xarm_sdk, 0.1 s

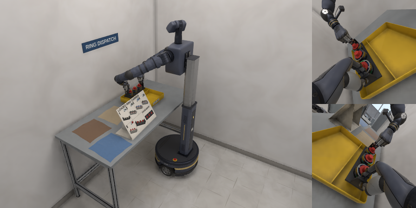R 538 -50 132, 0 -1 -100, -1 100 -1, 4, tips 15 39 124, 23 57 126, 7 57 125, -10 43 56, -22 41 51. L 532 229 131, -1 0 -100, -1 100 0, 4, tips 13 -40 124, 23 -58 126, 6 -58 125, -10 -43 56, -22 -42 51. Base. Camera -905 1826 1246, 47 -72 -51, -84 -55 0
right.set_servo_cartesian([537.6, -49.6, 132.0, -179.6, -0.2, -179.3])
right.set_gripper_position(31)
right.move_thumb(15.2, 38.8, 123.7)
right.move_index(23.2, 57.2, 126.3)
right.move_middle(7.2, 57.3, 125.5)
right.move_ring(-10.3, 43.0, 56.1)
right.move_little(-21.8, 41.4, 50.7)
left.set_servo_cartesian([531.5, 229.4, 130.7, -179.9, -0.3, -179.6])
left.set_gripper_position(32)
left.move_thumb(13.5, -39.7, 123.7)
left.move_index(23.0, -58.3, 125.5)
left.move_middle(5.9, -58.4, 125.0)
left.move_ring(-10.2, -43.0, 55.9)
left.move_little(-22.1, -41.8, 50.8)
base.move(0.0, 0.0, 0.0)

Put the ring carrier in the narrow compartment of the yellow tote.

right.set_servo_cartesian([537.3, -50.2, 136.3, -179.7, 0.0, -179.4])
right.set_gripper_position(0)
right.move_thumb(20.4, 75.3, 102.1)
right.move_index(18.7, 33.4, 114.7)
right.move_middle(4.5, 36.5, 113.5)
right.move_ring(-10.6, 42.5, 55.8)
right.move_little(-21.4, 41.4, 50.7)
left.set_servo_cartesian([530.9, 230.4, 134.2, -180.1, -0.1, -179.4])
left.set_gripper_position(0)
left.move_thumb(22.9, -76.7, 102.7)
left.move_index(19.4, -35.2, 114.5)
left.move_middle(4.9, -39.3, 113.9)
left.move_ring(-10.6, -42.4, 55.7)
left.move_little(-21.7, -41.9, 50.7)
base.move(-0.1, 0.0, 0.0)
